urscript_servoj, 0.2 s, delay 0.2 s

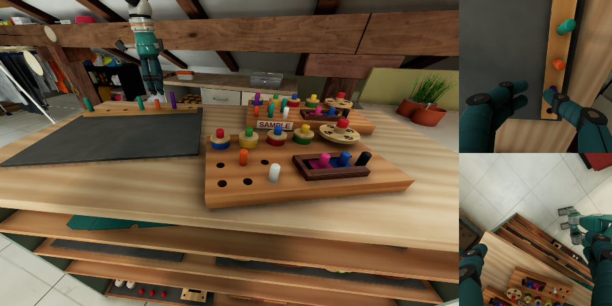R joints 94 89 -50 117 116 -106 -112, 360 -295 335, 0 1 -100, -98 21 0, 126, tips 0 -75 146, 12 74 147, -12 74 147. L joints 35 98 -38 79 -78 76 45, 383 617 105, 1 -1 -100, 61 79 0, 20, tips 0 19 145, 12 -18 147, -12 -18 147. Torso joints 471. Base. Head 46 36. Camera 169 63 237, 56 58 -59, 72 -70 0
servoj([1.6399, 1.5548, -0.8744, 2.0433, 2.0161, -1.8575, -1.9547]) # right
rq_move(0) # right
set_thumb([0.000, -0.075, 0.146]) # right
set_index([0.012, 0.074, 0.147]) # right
set_middle([-0.012, 0.074, 0.147]) # right
servoj([0.6062, 1.7062, -0.6653, 1.3739, -1.3650, 1.3223, 0.7929]) # left
rq_move(215) # left
set_thumb([0.000, 0.019, 0.145]) # left
set_index([0.012, -0.018, 0.147]) # left
set_middle([-0.012, -0.018, 0.147]) # left
set_torso([0.471])
set_base([0.000, 0.000, 0.0000])
set_head([0.7996, 0.6267])

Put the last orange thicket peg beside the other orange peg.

servoj([0.6582, 1.5962, -0.6826, 1.1062, -1.4162, 1.3632, 0.6040]) # left
rq_move(216) # left
set_thumb([0.000, 0.018, 0.146]) # left
set_head([0.7982, 0.6260])
